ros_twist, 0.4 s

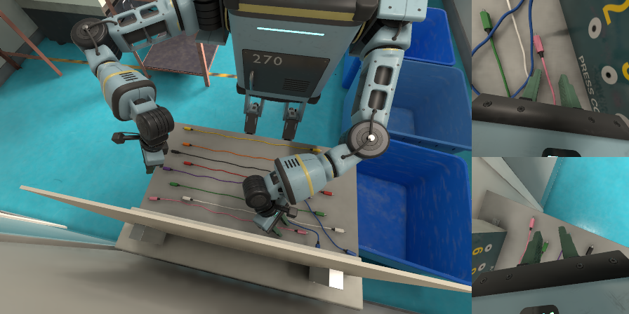R 466 -371 136, 25 -38 -89, -83 -56 1, 30. L 554 91 16, 26 51 -82, 89 -46 0, 33. Base. Camera 675 -15 765, -42 -12 -90, -21 98 -3

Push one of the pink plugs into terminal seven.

right_twist: {linear: {x: 0.000, y: 0.000, z: 0.000}, angular: {x: 0.00, y: 0.00, z: 0.00}}
right_gripper: {position: 0.030}
left_twist: {linear: {x: -0.003, y: 0.053, z: 0.018}, angular: {x: 0.00, y: 0.00, z: 0.00}}
left_gripper: {position: 0.033}
cmd_vel: {linear: {x: 0.000, y: 0.000}, angular: {z: 0.000}}
